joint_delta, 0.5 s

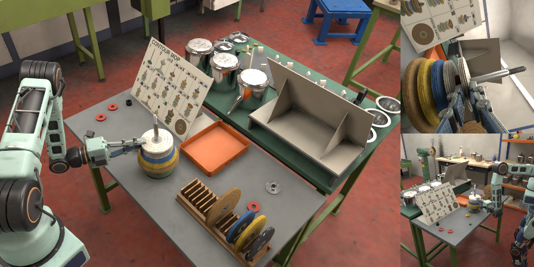R joints -42 76 8 108 -102 98 92, 499 127 155, 83 -56 -1, 1 0 100, 11. Torso joints 435. Base. Camera -34 -514 1046, 57 40 -71, 61 -79 4

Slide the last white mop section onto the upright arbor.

R494495503502512500498515 B500500500
